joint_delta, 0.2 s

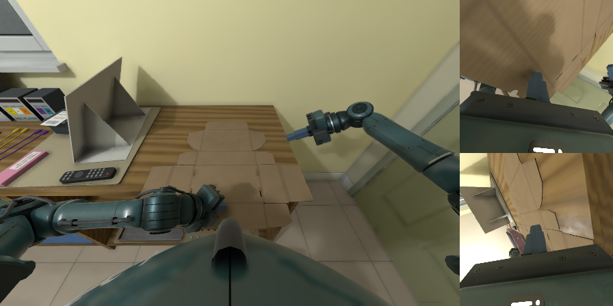R joints 59 52 -58 74 123 -68 19, 558 -226 896, 16 82 -55, -13 -54 -83, 0. L joints 46 42 -79 141 27 -72 134, 319 22 828, 42 -49 -77, 50 -59 64, 0. Torso joints 330. Base. Head 0 45. Camera 110 0 1261, 71 0 -71, 0 -100 0

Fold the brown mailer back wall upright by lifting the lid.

R497400512309524431358500 L487504480485473524500500
